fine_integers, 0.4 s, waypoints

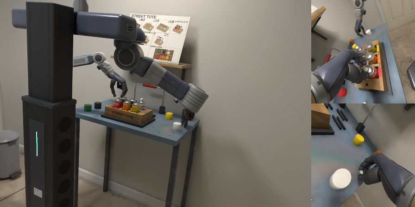R 536 -344 19, 4 3 -100, 86 51 5, 10, tips 15 33 125, 24 59 125, 7 58 126, -10 40 66, -21 39 60. L 408 44 143, 2 -4 -100, -41 91 -5, 25, tips 17 -27 124, 24 -67 126, 6 -66 125, -10 -41 59, -21 -39 54. Base. Camera -727 -706 460, 88 39 -25, 43 -90 11
53619,-34400,1926,15484,27054,684,1005,1527,3344,12484,2410,5927,12528,655,5772,12630,-967,4004,6567,-2144,3873,5994,40766,4407,14285,-6592,30565,-765,2454,1692,-2727,12412,2401,-6718,12563,572,-6643,12476,-980,-4062,5937,-2148,-3893,5401,0,0,0

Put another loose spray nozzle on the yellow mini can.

53564,-34413,2113,15481,27056,806,0,1618,4505,12189,2332,5527,12456,552,5174,12346,-977,4088,6414,-2144,3973,5794,42785,8612,15299,-9099,29888,-716,2596,1594,-2688,12415,2387,-6723,12462,599,-6724,12478,-980,-4162,6337,-2087,-3905,5731,23,7,10
